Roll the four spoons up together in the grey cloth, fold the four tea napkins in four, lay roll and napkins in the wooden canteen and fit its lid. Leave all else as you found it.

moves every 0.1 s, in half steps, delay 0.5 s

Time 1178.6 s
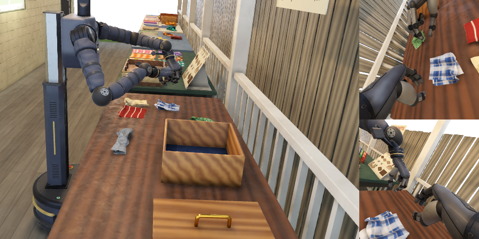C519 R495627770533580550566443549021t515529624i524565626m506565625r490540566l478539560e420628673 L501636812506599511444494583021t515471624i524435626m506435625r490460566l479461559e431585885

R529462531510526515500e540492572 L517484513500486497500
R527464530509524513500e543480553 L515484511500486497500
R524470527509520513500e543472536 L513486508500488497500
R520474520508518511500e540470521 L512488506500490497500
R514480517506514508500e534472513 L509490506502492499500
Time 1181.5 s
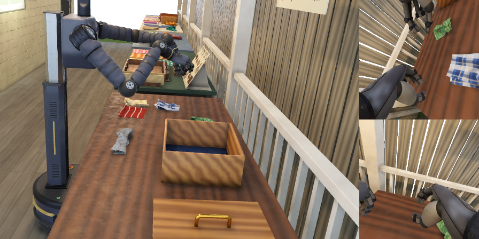C519 R520611774529587539596474487031t515524624i524570626m506570625r490540566l478539560e445623705 L511625819508599514420498560021t515471624i524435626m506435625r490460566l479461559e433581885

R537548439483508514500
R538554443485506513500
R537556449485504513500
R536556454487504512500
R532550459490504510500
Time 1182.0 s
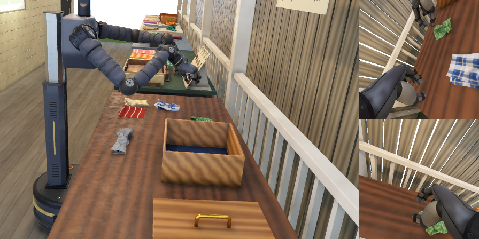C519 R529622755519596522597485483031t515524624i524570626m506570625r490540566l478539560e447619697 L511625819508599514420498560021t515471624i524435626m506435625r490460566l479461559e433581885

R529546465489502508500
R523538471490502507500
R518530477493502505500
R513520483495502503500
R509514489497502502500
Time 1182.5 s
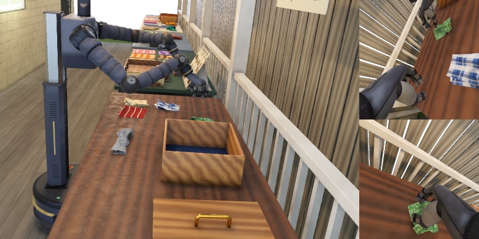C519 R539638740506599508598495479031t515524624i524570626m506570625r490540566l478539560e449616696 L511625819508599514420498560021t515471624i524435626m506435625r490460566l479461559e433581885

R504508492498500501500
R500502497
hold
hold
R503508500t500498500i500502500m500501500
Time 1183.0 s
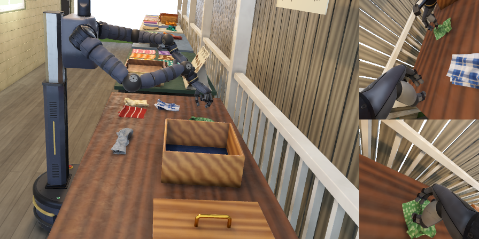C519 R544646733501600501597500477031t515524624i524570626m506570625r490540566l478539560e451614698 L511625819508599514420498560021t515471624i524435626m506435625r490460566l479461559e433581885

R506518498
R510526497500500503500
R512532496m500501500
R514536495
R511542495
R509542496500500500500
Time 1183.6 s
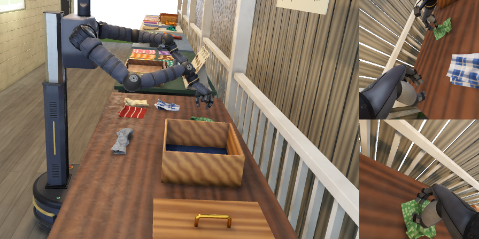C519 R545648732500600500597500478031t515524624i524570626m506570625r490540566l478539560e451614698 L511625819508599514420498560021t515471624i524435626m506435625r490460566l479461559e433581885

R505538497
R502532499
R500528500
R500520500
R500514497
